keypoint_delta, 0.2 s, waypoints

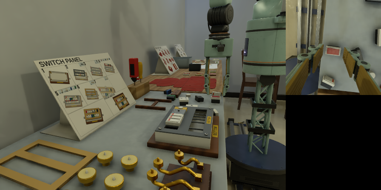R 347 237 895, 0 100 0, -93 0 38, 57. Base. Camera 304, -1 26 96, 100 5 0

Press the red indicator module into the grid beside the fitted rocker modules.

R500505500 B500500500
